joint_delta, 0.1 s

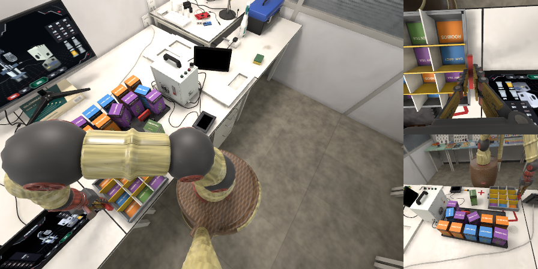R joints -40 21 37 91 0 30 46, 446 350 94, 0 0 -100, 10 99 0, 11. Torso joints 234. Base. Camera 11 143 955, 23 -39 -89, -85 -53 1

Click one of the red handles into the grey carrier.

R500500500500500501500510 B500500500
